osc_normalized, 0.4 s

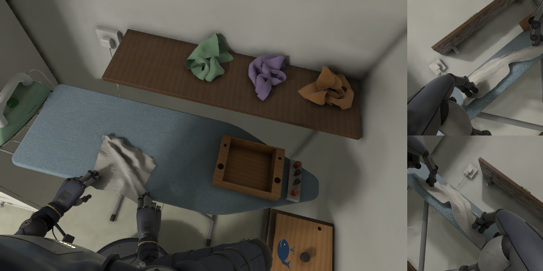R 305 -72 868, 56 19 -81, 77 26 59, 70, tips 15 5 125, 24 90 126, 6 89 125, -10 40 66, -21 39 59. L 334 133 866, 56 -18 -81, -77 24 -59, 71, tips 15 -4 124, 24 -90 125, 6 -90 125, -10 -40 66, -21 -39 60. Base. Camera 120 -253 1833, 47 5 -88, 22 -97 7

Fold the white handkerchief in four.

[0.000, 0.000, 0.000, 0.000, 0.000, 0.000, -0.45, 0.000, 0.000, 0.000, 0.000, 0.000, 0.000, 0.000, 0.000, 0.000, 0.000, 0.000, 0.000, 0.000, 0.000, 0.000, -0.050, 0.006, -0.001, 0.000, 0.000, 0.000, -0.45, 0.000, 0.000, 0.000, 0.000, 0.000, 0.000, 0.000, 0.009, 0.005, 0.000, 0.000, 0.000, 0.000, 0.000, 0.000, 0.000, 0.000, 0.000]
